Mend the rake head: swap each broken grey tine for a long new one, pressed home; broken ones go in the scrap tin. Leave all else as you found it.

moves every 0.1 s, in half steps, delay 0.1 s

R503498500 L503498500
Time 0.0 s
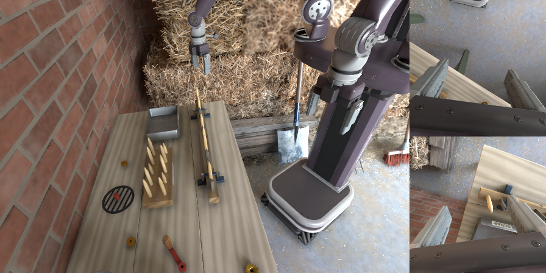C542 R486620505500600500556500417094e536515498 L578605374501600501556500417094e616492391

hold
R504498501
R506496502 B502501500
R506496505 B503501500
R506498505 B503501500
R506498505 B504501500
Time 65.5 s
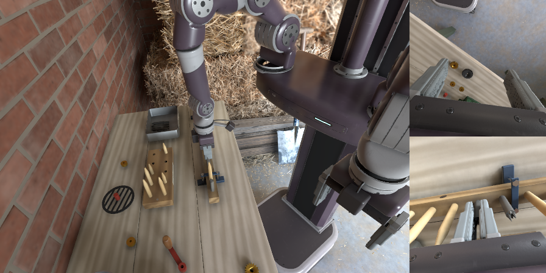C542 R490651392500600500511500401012e493526394 L557605302500600501556500417094e584489328

R496442499
R476442505499500502500
R458452517
R442468532
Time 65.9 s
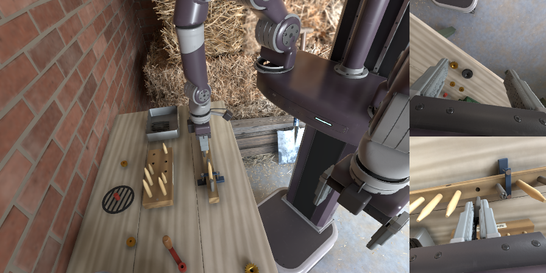C542 R487640393499600500511500401012e496515397 L558605302500600501556501417094e584489328

R430482548
R426496568
R428506579
R432512587
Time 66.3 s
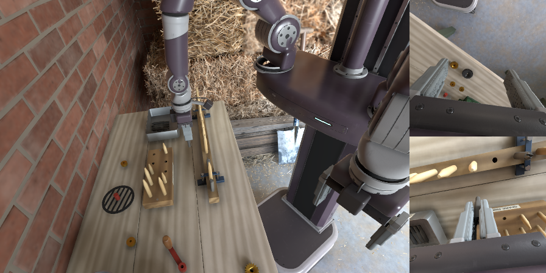C542 R472637405500600499511499401012e491513409 L557605302500600501556501417094e584489328

R436514589503500500500
R440514593504500495500
R445512593503500492500
R450510593504500488500
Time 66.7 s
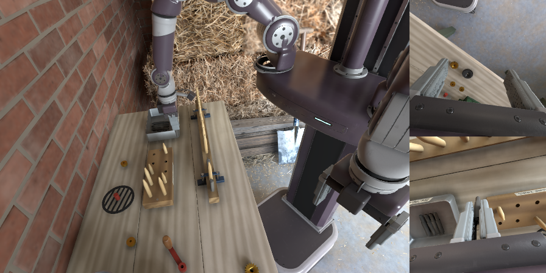C542 R458640425504600499511499401012e484518424 L557605302500600501556501417094e584489328

R454508588503500485500
R459506581503500485500
R463504575505500486500
R471502561504500491500
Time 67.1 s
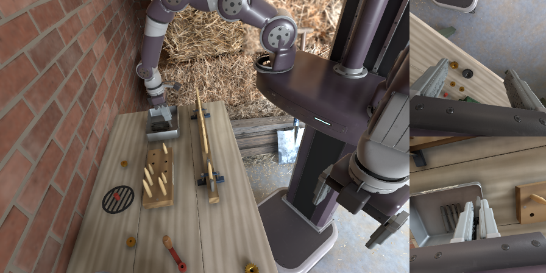C542 R448641443515599500511499401012e479527437 L557605302500600501556500417094e584489328

R480500545504500495500
R490500525502500497500
hold
hold
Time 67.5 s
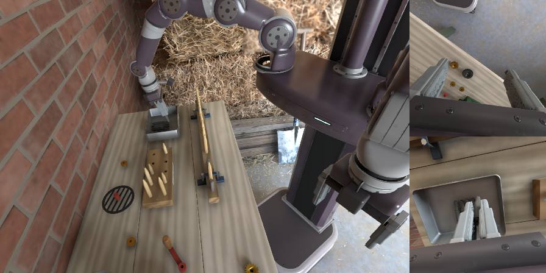C542 R444642452519598501511499401012e477533442 L557605302500600501556500417094e584489328

R503496500
R503500500
R503522500
R503542500
